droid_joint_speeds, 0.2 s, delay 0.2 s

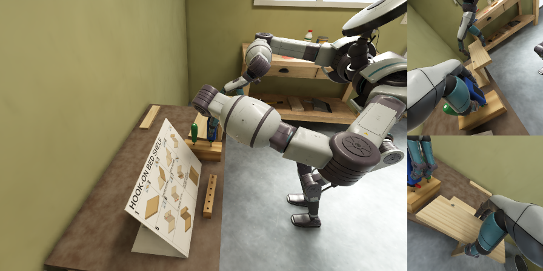R joints 123 31 -90 118 54 -91 91, 690 24 162, 0 0 -100, 100 -8 0, 83, tips 22 6 153, 30 109 154, 6 109 154. L joints 114 55 -77 85 119 -77 -63, 764 279 172, 1 -4 -100, 0 100 -4, 35, tips 12 -30 152, 30 -84 154, 7 -86 155. Torso joints 374. Base. Camera 718 1018 727, 9 -78 -62, -99 -13 1

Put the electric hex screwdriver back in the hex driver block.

[0.00, 0.00, 0.00, 0.00, 0.00, 0.00, 0.00, 0.47, 0.005, 0.071, -0.029, 0.000, -0.049, -0.015, 0.000, -0.029, -0.009, 0.00, 0.00, -0.01, 0.00, 0.00, 0.00, 0.00, 0.83, 0.000, 0.000, 0.000, 0.000, 0.000, 0.000, 0.000, 0.000, 0.000, 0.000, 0.000, 0.000, 0.00]
